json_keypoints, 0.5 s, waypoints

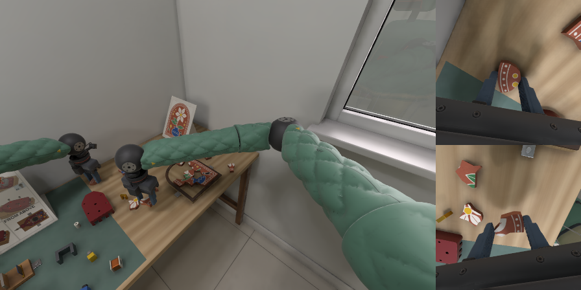R 603 182 846, 0 0 -100, -45 -89 0, 50. L 811 462 779, 0 -1 -100, -44 -90 0, 37. Base. Camera 150 -9 1427, 78 -14 -61, -17 -99 1
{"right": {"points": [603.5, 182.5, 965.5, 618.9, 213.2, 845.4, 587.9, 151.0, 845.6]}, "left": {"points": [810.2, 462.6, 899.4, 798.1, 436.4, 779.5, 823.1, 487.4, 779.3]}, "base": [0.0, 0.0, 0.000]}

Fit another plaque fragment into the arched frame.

{"right": {"points": [655.8, 158.5, 964.9, 649.7, 187.3, 844.8, 663.1, 129.3, 845.0]}, "left": {"points": [810.4, 462.4, 899.3, 800.6, 440.9, 779.4, 821.2, 482.9, 779.3]}}
